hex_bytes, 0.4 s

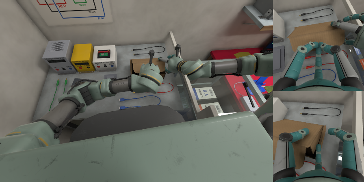R 173 538 486, -35 58 74, 86 52 0, 59, tips 0 -38 147, 33 19 146, -32 19 147. L 69 495 395, 9 64 76, 90 -38 21, 0, tips 0 7 148, 6 -4 148, -8 -4 147. Base. Head -10 62. Camera 649, 0 89 46, 100 0 0

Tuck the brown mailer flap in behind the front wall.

7E07EF7DE7E282281C8768008008008008008008008008007B77978BC7DB7E7825FFF800800800800800800800800800800800800800800
